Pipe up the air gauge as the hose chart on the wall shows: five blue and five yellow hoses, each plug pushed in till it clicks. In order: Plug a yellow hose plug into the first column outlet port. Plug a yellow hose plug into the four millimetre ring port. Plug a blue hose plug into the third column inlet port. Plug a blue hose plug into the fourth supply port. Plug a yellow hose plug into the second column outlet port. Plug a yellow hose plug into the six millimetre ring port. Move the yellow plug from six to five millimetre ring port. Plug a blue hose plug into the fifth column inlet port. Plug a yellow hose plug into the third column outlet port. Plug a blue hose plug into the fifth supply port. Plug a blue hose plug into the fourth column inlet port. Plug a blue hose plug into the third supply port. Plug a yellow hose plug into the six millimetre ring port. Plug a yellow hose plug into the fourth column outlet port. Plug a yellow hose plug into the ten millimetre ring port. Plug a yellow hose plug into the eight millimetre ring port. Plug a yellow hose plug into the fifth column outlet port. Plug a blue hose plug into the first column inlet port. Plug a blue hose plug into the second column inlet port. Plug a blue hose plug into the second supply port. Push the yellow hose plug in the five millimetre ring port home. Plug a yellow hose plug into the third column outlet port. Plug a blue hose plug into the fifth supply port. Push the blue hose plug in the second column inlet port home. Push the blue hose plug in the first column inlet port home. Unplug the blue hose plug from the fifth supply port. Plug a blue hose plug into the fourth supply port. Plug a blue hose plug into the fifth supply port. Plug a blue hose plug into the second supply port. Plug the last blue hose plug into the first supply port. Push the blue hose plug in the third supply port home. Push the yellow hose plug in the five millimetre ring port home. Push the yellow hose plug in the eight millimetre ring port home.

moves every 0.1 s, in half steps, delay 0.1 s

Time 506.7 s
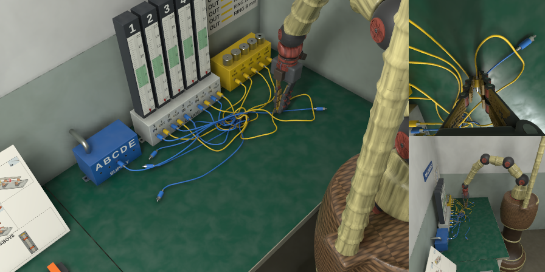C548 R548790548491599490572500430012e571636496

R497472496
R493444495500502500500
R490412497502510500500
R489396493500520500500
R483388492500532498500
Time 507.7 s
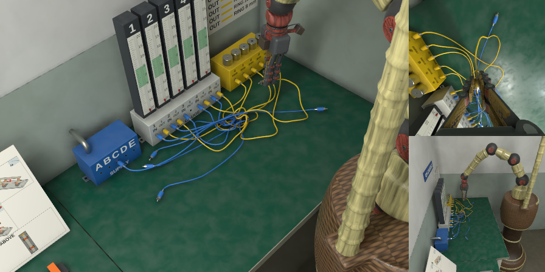C548 R534754543491600497535500406012e568609479

R409490468500550498500
R411494470500550500500
R413496470500552498500
R413496470500552498500
R411498470500550498500
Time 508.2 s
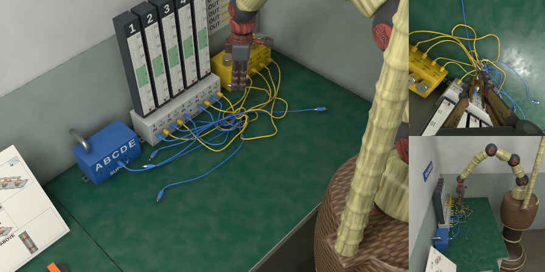C548 R509753536495600501488500401012e554608473

R411502472498550498500
R414518474498548498500
R419534481498548500500
R434560491500544500500
R453580498500540500500
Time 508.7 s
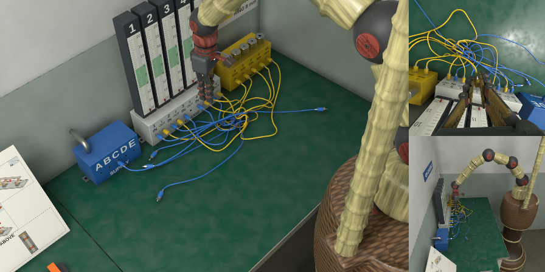C548 R485759530498600501445500416012e539616470

R473588506498534500500
R485580510500526502500
R495562511500514502500
R499542506
R503518504
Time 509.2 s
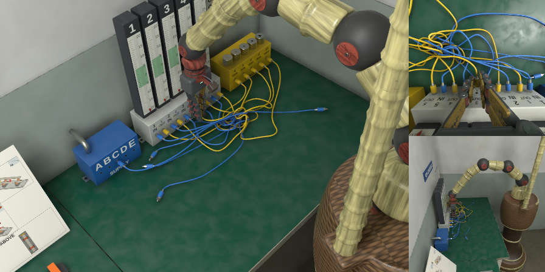C548 R479780532500600500427500431012e530635475

hold
hold
hold
hold
hold
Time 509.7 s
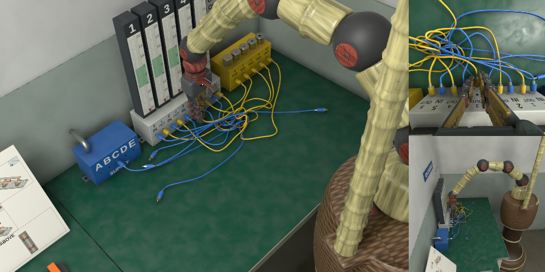C548 R479782532500600500427500431012e529638476

hold
R502496500
hold
hold
hold
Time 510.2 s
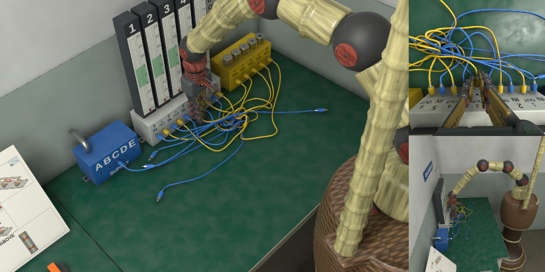C548 R479782533500600500428500431012e529638476

hold
hold
hold
hold
hold
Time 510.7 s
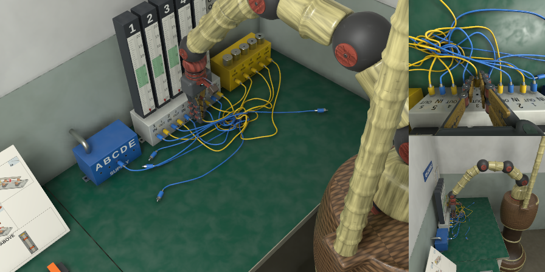C548 R479782533500600500428500431012e529638476

hold
hold
R500494502
R495494507
R493494509
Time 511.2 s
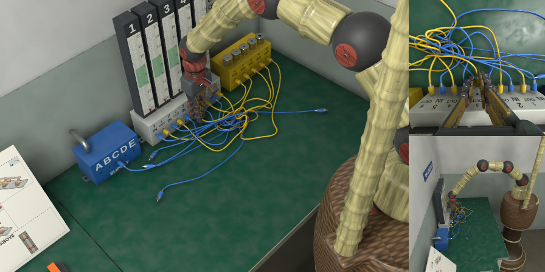C548 R478781533500600500428500431012e529638476

R491494509
R491492511
R488488514
R486488516
R482486519
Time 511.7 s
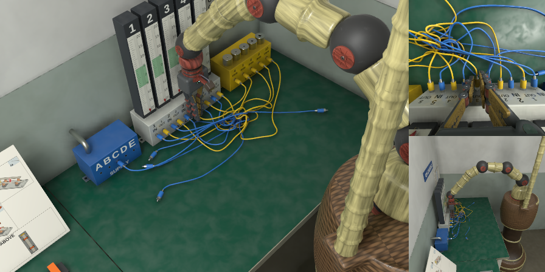C548 R477781535501600499428500431012e528641477

R484486518
R486488516
R499492504
R506496497
R507496495
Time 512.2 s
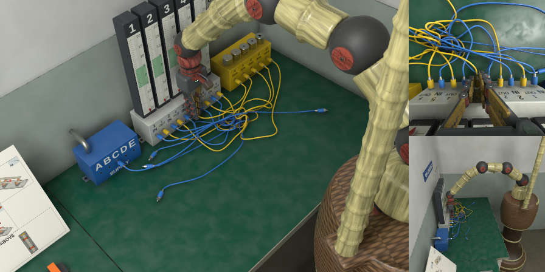C548 R476781536500600499428500431012e528642478

hold
hold
hold
R505494495500500500510
R505494495500500500506
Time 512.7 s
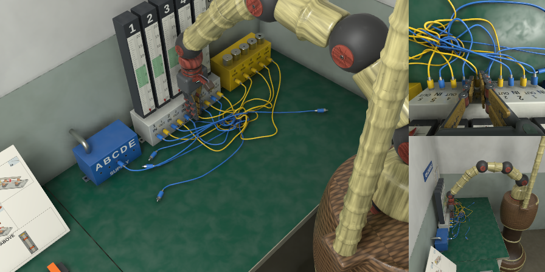C548 R476781536499600500428500431012e528640477

hold
hold
hold
hold
hold
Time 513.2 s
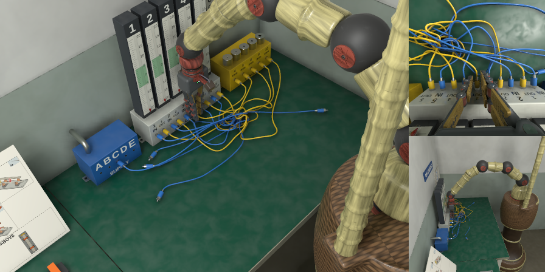C548 R476781536500600500428500431018e529640477

hold
hold
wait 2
R502472498
R499444496500500502514
R495422493502490502500
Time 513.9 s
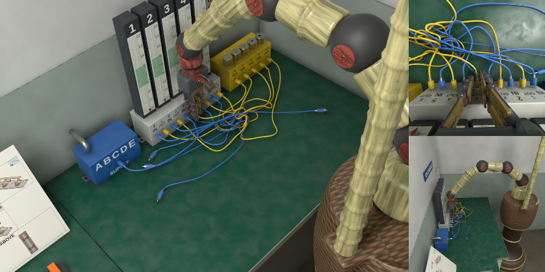C548 R476780535500600500428500431018e529639477

R494416485500476500500
R485414480500462500500
R478422473500450500500
R468440460500444500500
R459456451500442500500
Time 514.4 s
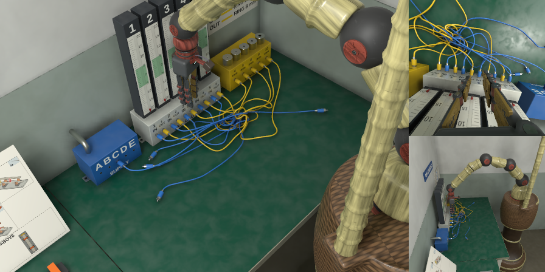C548 R472759531498600501449500414032e531624470

R454472446500440500500
R452484444500440500500
R454492444500440502500
R454494444500438502500
R454494444498438502500
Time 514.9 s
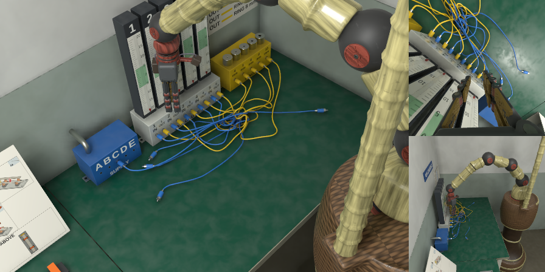C548 R459752517497600500502500400032e526620462

R453496442498440502500
R453500442498440502500
R453508440498440502500
R453520442500442502500
R459536449500446502500
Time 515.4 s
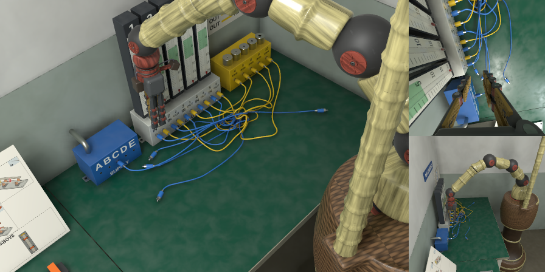C548 R446753502497600497557500418032e519622455

R471552464498456500500
R485560478498468500500
R497556490498482502500
R503542495
R506522497
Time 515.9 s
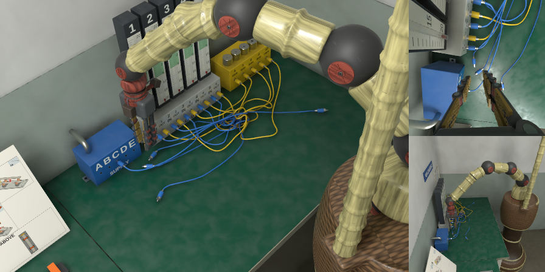C548 R438768494498600495582499443032e511634453

hold
hold
hold
R502496500
R503504508502500500490
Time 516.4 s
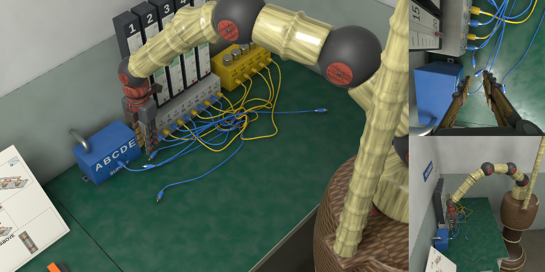C548 R438771494497600495582499443032e511635454

R508520517
R514536526500498500500
R515546532
R513550533502498502500
R512554527502498502500
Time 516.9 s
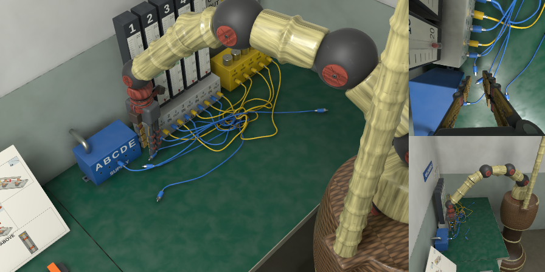C548 R440778499498600495583499444027e510642458

R510548515
R507536505
R504520501
R504506499
hold
